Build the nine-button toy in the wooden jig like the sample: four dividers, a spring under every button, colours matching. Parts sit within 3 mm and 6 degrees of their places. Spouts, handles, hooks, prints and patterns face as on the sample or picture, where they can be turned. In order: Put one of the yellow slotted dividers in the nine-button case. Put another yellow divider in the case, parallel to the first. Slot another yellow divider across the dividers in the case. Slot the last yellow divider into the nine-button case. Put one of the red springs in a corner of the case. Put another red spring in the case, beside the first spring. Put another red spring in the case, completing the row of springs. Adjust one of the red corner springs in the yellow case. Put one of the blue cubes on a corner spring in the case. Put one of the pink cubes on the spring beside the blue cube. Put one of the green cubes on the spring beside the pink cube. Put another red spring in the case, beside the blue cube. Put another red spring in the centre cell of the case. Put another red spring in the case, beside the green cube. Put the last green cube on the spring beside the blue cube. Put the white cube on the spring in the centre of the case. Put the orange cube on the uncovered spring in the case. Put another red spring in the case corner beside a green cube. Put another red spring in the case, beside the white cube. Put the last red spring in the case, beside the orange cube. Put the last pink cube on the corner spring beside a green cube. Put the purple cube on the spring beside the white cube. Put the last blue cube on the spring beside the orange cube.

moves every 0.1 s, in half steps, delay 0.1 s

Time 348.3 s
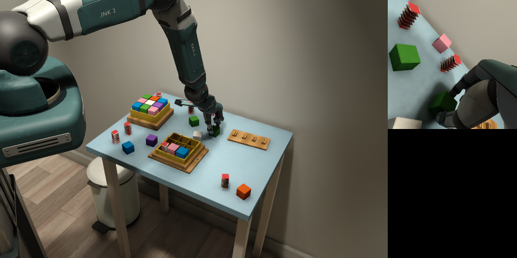C536 R517679497512599492555500583015t515526625i515569626m507543574e473546450

Rt501504498i501495498m500500498
Rm500500497
Ri501496499
Rt500504499m500500497
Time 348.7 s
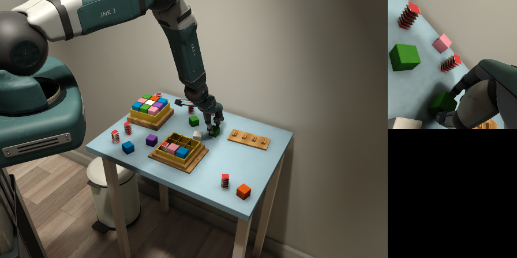C536 R517679497512599492555500583014t515526624i515567625m507543573e473546450

hold
R500496500
R498478498t500505499m500500498
R491458493
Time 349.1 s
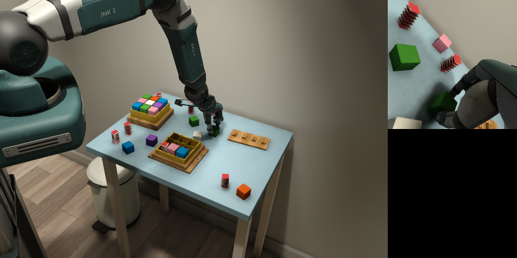C536 R517679497512599492555500583014t515526624i515567625m507543570e473546450

R471446478
R448448463
R432458451502500500500
R423470443502498502500
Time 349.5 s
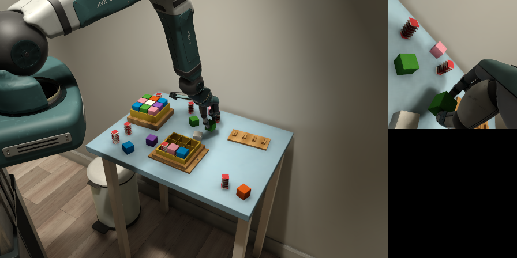C536 R511669493512599493555500583014t515526624i515567625m507543568e471534448

R419480441500496502500
R417484441
R417484441500496500500
R419484441500496500500
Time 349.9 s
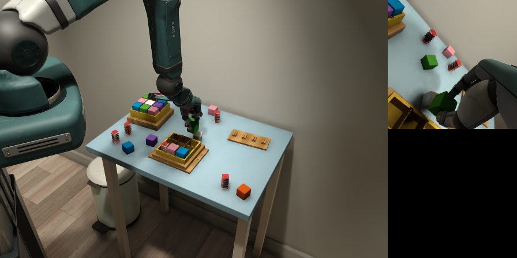C536 R494664481511599494554499584014t515526624i515567625m507543568e467524448

R421488443500496502500
R428494448500496502500
R443506460500496500500
R461514475
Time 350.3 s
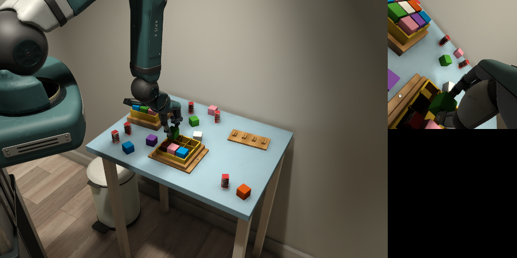C536 R478661469511599495551499586014t515526624i515567625m507543568e463521448

R481512487
R495506495500500502500
hold
hold
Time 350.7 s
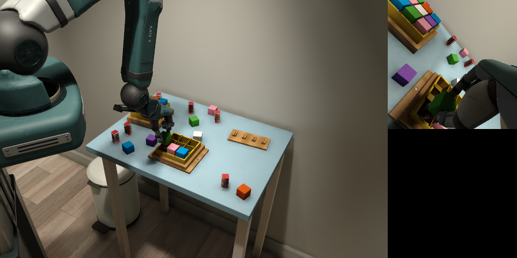C536 R473663465511599495550498587014t515526624i515567625m507543568e463524450

R500506500500502502500
R502514500502504502500
R502522498
R500526498
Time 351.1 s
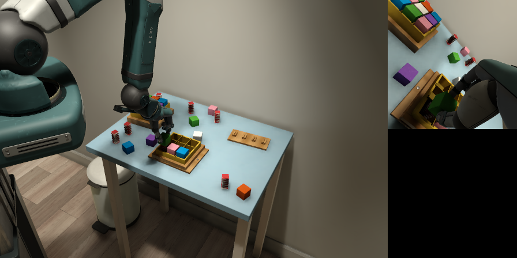C536 R472665465510599495551499586014t515526624i515567625m507543568e464525451

R498524498
R498520500
R500518502
R500518502
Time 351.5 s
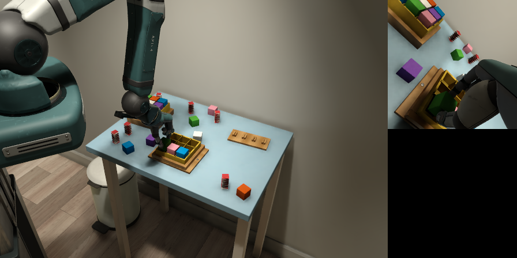C536 R472670465510599496552499586014t515526624i515567625m507543568e465530452

R500512502
R500504500
hold
hold
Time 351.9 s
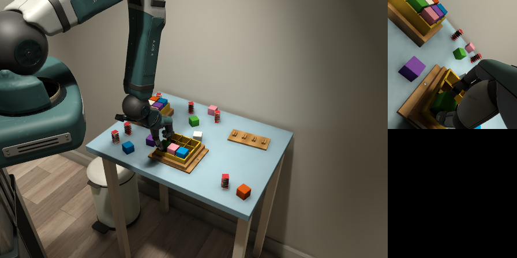C536 R472672465510599496552499586014t515526624i515567625m507543568e465533453

Rt500503500i500497500
Rt500501500i500499500
Rt500499500i500501500
Rt500497500i500503500
Rt500496500i500504500
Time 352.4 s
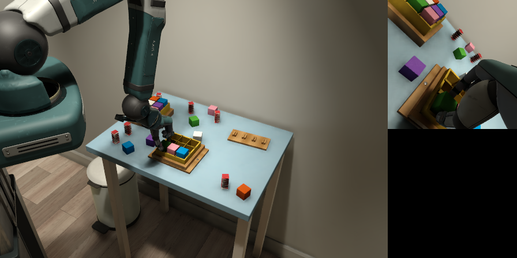C536 R472672465510599496552499586015t515525624i515568626m507543568e465533453

Ri500503500
Rm500500503
Rm500500504
Rm500500505
